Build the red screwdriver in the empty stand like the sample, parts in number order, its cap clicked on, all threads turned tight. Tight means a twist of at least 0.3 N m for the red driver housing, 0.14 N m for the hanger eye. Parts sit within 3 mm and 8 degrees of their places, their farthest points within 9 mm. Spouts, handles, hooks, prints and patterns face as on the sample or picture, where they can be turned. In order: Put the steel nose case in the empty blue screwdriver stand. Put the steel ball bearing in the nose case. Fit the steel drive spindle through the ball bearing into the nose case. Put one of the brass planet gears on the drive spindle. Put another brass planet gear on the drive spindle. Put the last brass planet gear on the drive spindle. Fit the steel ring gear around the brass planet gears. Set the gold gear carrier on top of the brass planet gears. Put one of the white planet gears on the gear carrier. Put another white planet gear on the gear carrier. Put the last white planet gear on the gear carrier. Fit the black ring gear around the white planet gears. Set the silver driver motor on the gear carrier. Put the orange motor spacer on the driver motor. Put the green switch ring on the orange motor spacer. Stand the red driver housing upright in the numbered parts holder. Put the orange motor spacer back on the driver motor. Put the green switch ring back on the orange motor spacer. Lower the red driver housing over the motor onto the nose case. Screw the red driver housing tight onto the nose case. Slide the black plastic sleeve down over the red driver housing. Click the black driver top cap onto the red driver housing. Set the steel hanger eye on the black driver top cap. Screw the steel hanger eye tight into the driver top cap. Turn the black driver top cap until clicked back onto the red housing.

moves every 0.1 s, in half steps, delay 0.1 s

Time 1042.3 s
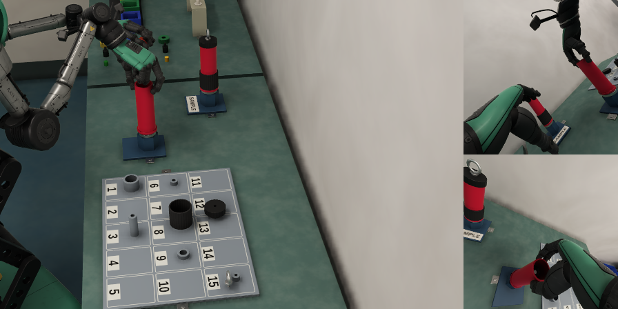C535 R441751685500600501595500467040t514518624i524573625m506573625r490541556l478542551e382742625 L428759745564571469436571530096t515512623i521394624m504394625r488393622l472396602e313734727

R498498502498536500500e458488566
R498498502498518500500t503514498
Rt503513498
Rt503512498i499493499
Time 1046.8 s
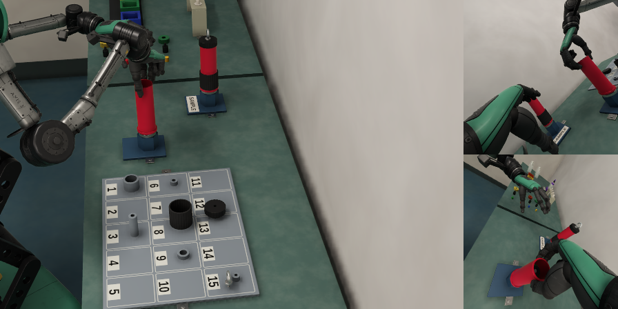C535 R441751685500600500534500594040t514519624i524574625m506574625r490540560l479540555e398733594 L428759745564571469436571530096t515512623i521394624m504394625r488393622l472396602e313734727

R500498502500606500500t502508499i499497499m500497499r500501497l500501498
R500498502498606500500i499496499m500496499l500501498
R500498502498606498500t503514498i499494499m500494498
R500498502498606498500t503518497i499493499m500493498r499501499l500501499
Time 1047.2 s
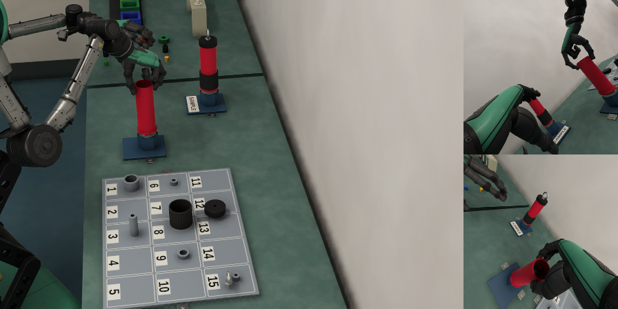C535 R441751685499600500588501547041t514518624i524574625m506574625r490541557l479541552e389740602 L428759745564571469436571530096t515512623i521394624m504394625r488393622l472396602e313734727

R500498502498606498500t503519496i499492499m500492498
R500498502498606498500t503520496i499490499m500490498r500501499
R500496504498596498500t503519496r500502499e478494603
R500496504498582500500i499491498m500491498e450492612
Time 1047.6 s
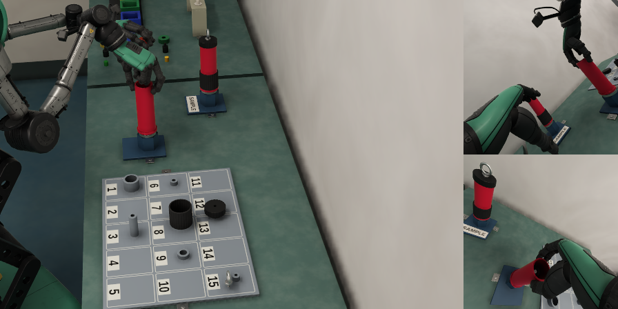C535 R441751685500600501597500475040t514519624i524573625m506573625r490542556l478542551e384743620 L428759745564571469436571530096t515512623i521394624m504394625r488393622l472396602e313734727

R500498502498560500500t503516497i499493498m500493498e444490596
R496498502498538500500t503514498i499494499m500494498e458488566
R498498502498518500500t503512498
hold
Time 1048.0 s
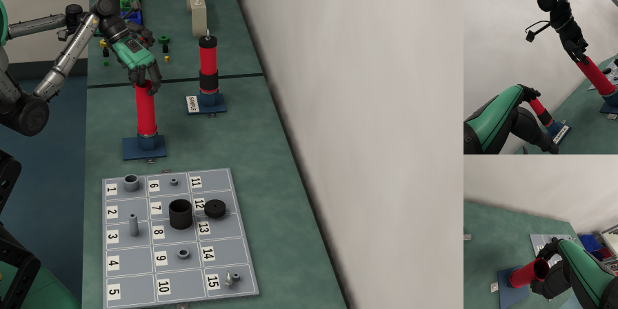C535 R441751685500600500581500441040t514519624i524574625m506574625r490543556l478542551e375741638 L428759745564571469436571530096t515512623i521394624m504394625r488393622l472396602e313734727

R500498500
Ri499494499
R500498500500498500500t501509499i499496499m500496499
R500498500500494500500t500503500i500498500m500499500
R500498500500488500500t500499500i500501500m500501500e507504486
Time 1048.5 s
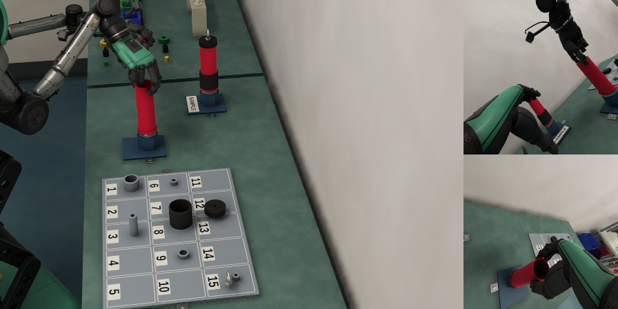C535 R441751685500600500580500441040t515518624i524574626m506573625r490543556l478542551e374740639 L428759745564571469436571530096t515512623i521394624m504394625r488393622l472396602e313734727

R500498500500476500500t500499500i500501500m500501500e517508469
R500498500500464500500t500499500i500502500m500502500e528510451
R498500500500448500500t500498500i500503500m500502500e532512435
R498500500500432502500t500495500i500506500m500505500r500499501l500499501
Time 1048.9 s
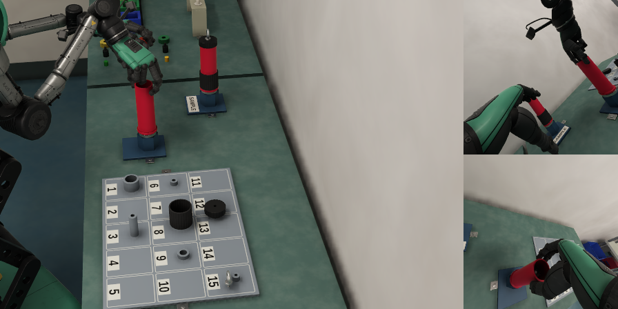C535 R441751685500600500589500454044t515516624i524575626m506576626r490543556l478542551e377742633 L428759745564571469436571530096t515512623i521394624m504394625r488393622l472396602e313734727

R498500500500416502500r500500503l500499504e529506411
R500498500500406502500t500498500r500499504l500499503e538496399
R498500500500400500500m501501500r500497504l501499506
R498500498502400502500r500498505l501499504
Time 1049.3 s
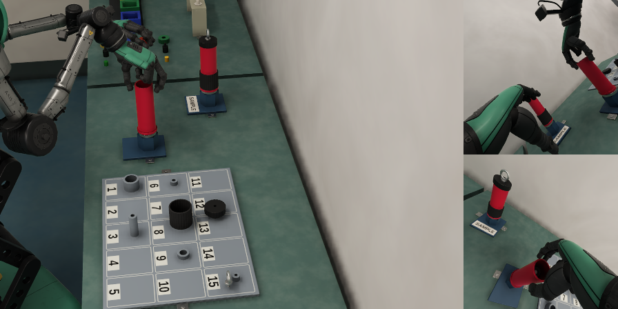C535 R441751685500600499600500508054t514512625i524581626m506580626r490542559l478540554e384743615 L428759745564571469436571530096t515512623i521394624m504394625r488393622l472396602e313734727

R498500500502398502500r500499505l501499504
R500500500502398502500r500501503
R502500498502400502500r500500502
R502500498502400502500
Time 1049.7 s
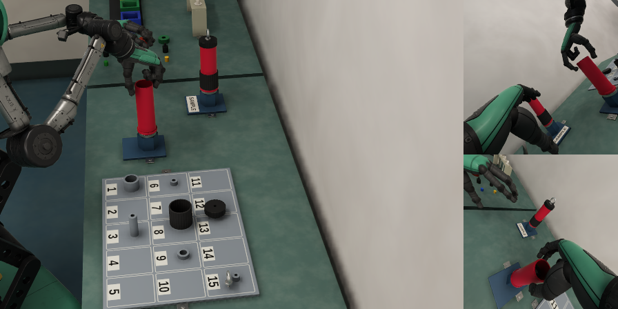C535 R441751686500600499570501572054t514512624i524581626m507581626r490540565l479539559e390739600 L428759745564571469436571530096t515512623i521394624m504394625r488393622l472396602e313734727

R502498498502400502500
R502498498502400502500
R502500498502400502500e555468518
R502500498500400502500
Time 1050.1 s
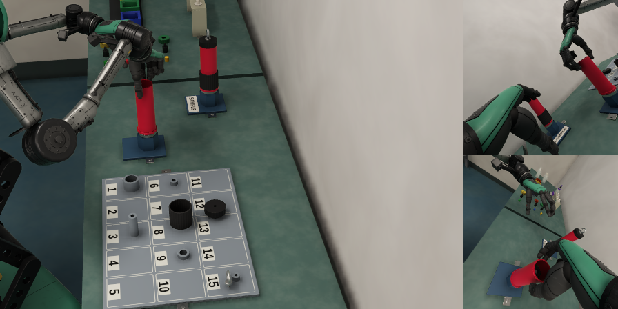C535 R441751685500600499506501600054t514512624i524581626m507581626r490540565l479539560e401732595 L428759745564571469436571530096t515512623i521394624m504394625r488393622l472396602e313734727

R502498500500408502500
R504496500500420502500
R502498500502442502500
R500500498500464502500
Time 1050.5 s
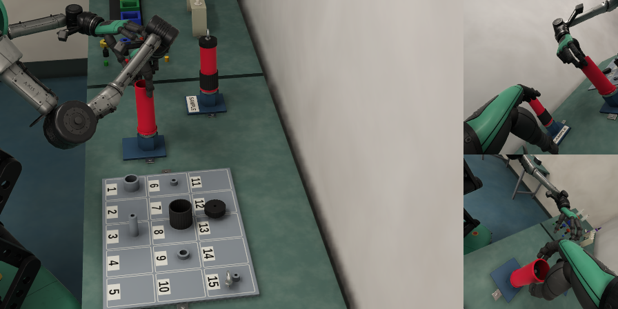C535 R441751685500600499445501583054t514512624i524581626m507581626r490540565l479539560e411726602 L428759745564571469436571530096t515512623i521394624m504394625r488393622l472396602e313734727

R498500498500482500500
hold
hold
hold
